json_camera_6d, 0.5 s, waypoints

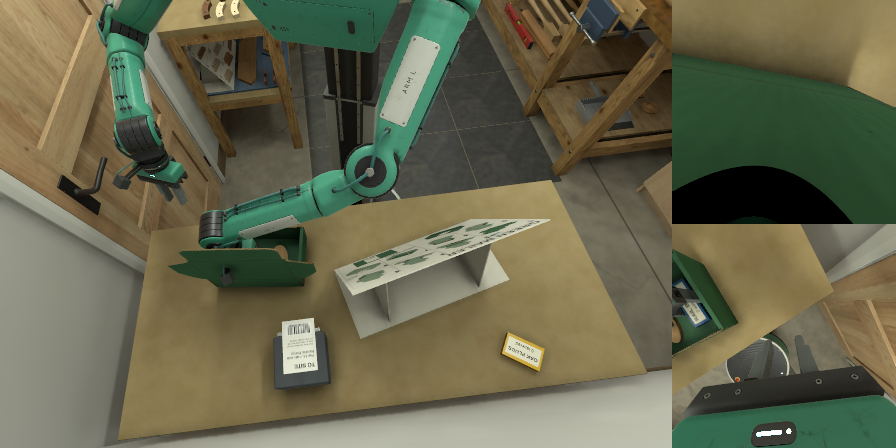R -430 -70 900, 1 60 80, -96 -23 18, 32. L -253 110 928, 6 46 89, -100 2 6, 59. Base. Camera 876, -6 -46 -89
{"right": {"position": [-0.430, -0.070, 0.900], "rotation": [-0.290, 0.766, -0.573, -0.957, -0.227, 0.181], "gripper": 0.032}, "left": {"position": [-0.253, 0.110, 0.928], "rotation": [-0.008, 0.889, -0.457, -0.998, 0.021, 0.058], "gripper": 0.059}, "base": [0.000, 0.000, 0.000]}

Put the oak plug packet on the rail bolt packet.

{"right": {"position": [-0.430, -0.070, 0.900], "rotation": [-0.290, 0.766, -0.574, -0.957, -0.228, 0.180], "gripper": 0.032}, "left": {"position": [-0.242, 0.051, 0.836], "rotation": [0.019, 0.888, -0.459, -0.998, 0.044, 0.044], "gripper": 0.081}, "base": [0.000, 0.000, 0.000]}
